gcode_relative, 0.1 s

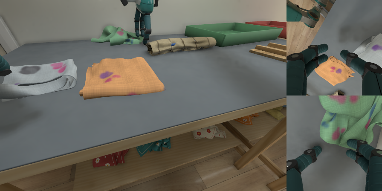R 686 -157 24, 22 2 -98, 97 4 22, 49, tips 0 -34 145, 12 33 147, -12 32 146. L 326 106 84, -9 -26 -96, 80 55 -23, 24, tips 0 21 146, 12 -20 147, -12 -20 146. Base. Head -15 38. Camera 177 -22 130, 76 -21 -62, -26 -97 0

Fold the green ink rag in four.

T1 G91 G1 X-2.8 Y-0.3 Z0.0 A0.1 B0.1 C1.6 S54.5
T2 G91 G1 X0.0 Y0.0 Z0.0 A0.0 B0.0 C0.0 S24.3
